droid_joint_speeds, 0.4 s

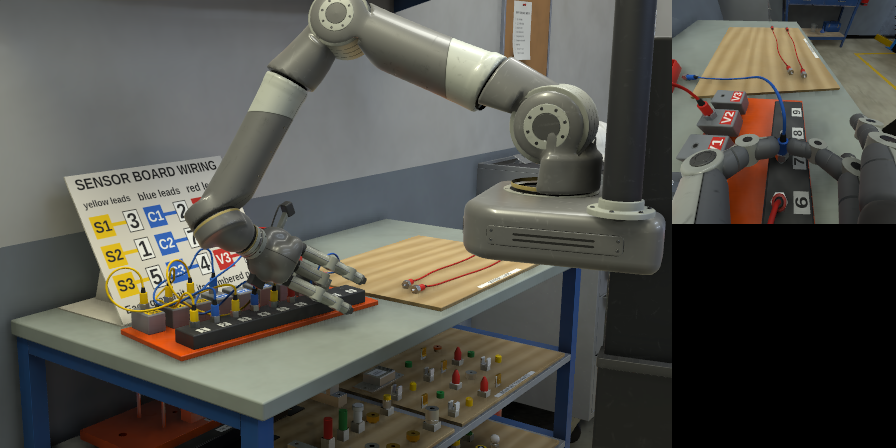R joints 2 61 21 97 -90 101 -133, 505 -80 66, -32 -77 -55, -92 39 0, 7, tips 0 -18 157, 30 95 177, 0 13 160, -30 94 176. Torso joints 865. Base. Camera -159 1385 506, 38 -90 -20, -92 -39 1

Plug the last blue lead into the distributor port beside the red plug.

[-0.05, 0.03, 0.00, -0.07, 0.02, 0.04, -0.03, 1.00, 0.000, 0.012, -0.007, 0.000, 0.000, 0.000, 0.000, -0.014, -0.010, 0.000, 0.000, 0.000, 0.000, 0.000, 0.000, 0.000]
